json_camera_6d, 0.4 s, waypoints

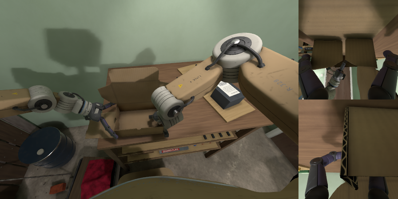R 54 89 606, -6 15 99, -100 7 -7, 6, tips 0 -13 129, 0 9 128. L -152 94 575, 73 35 59, -13 -77 63, 126, tips 0 94 133, 0 -101 129. Base. Head -9 50. Camera 542, 0 -63 -77
{"right": {"position": [0.054, 0.089, 0.606], "rotation": [0.083, 0.986, -0.143, -0.995, 0.074, -0.067], "gripper": 0.006, "thumb": [0.000, -0.013, 0.129], "index": [0.000, 0.009, 0.128]}, "left": {"position": [-0.152, 0.094, 0.575], "rotation": [-0.673, 0.535, 0.511, -0.134, -0.768, 0.627], "gripper": 0.126, "thumb": [0.000, 0.094, 0.133], "index": [0.000, -0.101, 0.129]}, "base": [0.000, 0.000, 0.000], "head": [-0.149, 0.881]}

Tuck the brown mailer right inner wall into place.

{"right": {"position": [0.056, 0.088, 0.605], "rotation": [0.083, 0.986, -0.143, -0.995, 0.074, -0.065], "gripper": 0.000, "thumb": [0.000, 0.007, 0.115], "index": [0.000, -0.016, 0.111]}, "left": {"position": [-0.152, 0.094, 0.575], "rotation": [-0.674, 0.534, 0.510, -0.134, -0.767, 0.627], "gripper": 0.126, "thumb": [0.000, 0.094, 0.133], "index": [0.000, -0.094, 0.134]}, "base": [0.000, 0.000, 0.000], "head": [-0.146, 0.880]}
